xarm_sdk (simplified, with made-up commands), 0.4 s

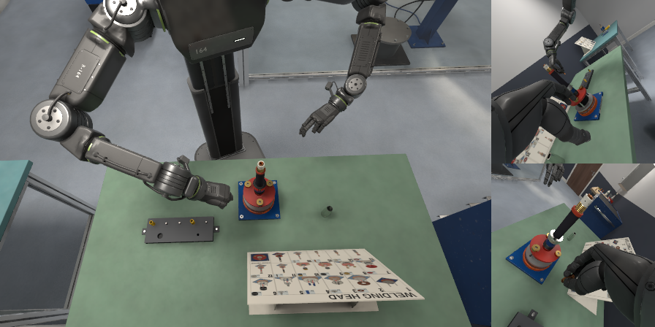R 478 -153 232, 0 -1 -100, 36 93 -1, 1, tips 13 31 104, 20 43 105, 5 46 105, -9 37 47, -18 35 42. L 343 226 201, 10 -37 -93, -24 90 -38, 59, tips 13 -4 104, 20 -75 105, 5 -75 105, -8 -34 56, -18 -33 50. Base. Camera 741 -161 936, -44 15 -89, 37 93 -2
right.set_servo_cartesian([478.5, -153.4, 231.9, -179.7, 0.2, 158.8])
right.set_gripper_position(10)
right.move_thumb(13.2, 31.0, 104.0)
right.move_index(20.4, 43.0, 105.2)
right.move_middle(5.2, 45.9, 105.1)
right.move_ring(-8.6, 36.6, 46.9)
right.move_little(-18.4, 35.1, 42.3)
left.set_servo_cartesian([342.7, 226.2, 201.1, -157.7, 0.0, -165.3])
left.set_gripper_position(617)
left.move_thumb(12.7, -3.7, 104.5)
left.move_index(19.8, -75.0, 105.5)
left.move_middle(5.3, -74.5, 105.1)
left.move_ring(-8.0, -33.7, 55.5)
left.move_little(-18.2, -32.7, 50.4)
base.move(0.0, 0.0, 0.0)

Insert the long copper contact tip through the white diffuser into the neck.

right.set_servo_cartesian([464.2, -66.7, 330.3, -179.4, 0.1, 171.9])
right.set_gripper_position(0)
right.move_thumb(14.0, 41.1, 100.6)
right.move_index(18.9, 38.2, 103.3)
right.move_middle(5.2, 40.5, 102.1)
right.move_ring(-8.7, 36.8, 46.9)
right.move_little(-18.0, 35.2, 42.3)
left.set_servo_cartesian([342.8, 226.5, 201.1, -157.8, -0.1, -165.2])
left.set_gripper_position(615)
left.move_thumb(13.1, -3.3, 104.3)
left.move_index(19.8, -74.9, 105.5)
left.move_middle(4.7, -74.2, 104.7)
left.move_little(-18.1, -32.7, 50.5)
base.move(0.2, 0.1, 0.0)
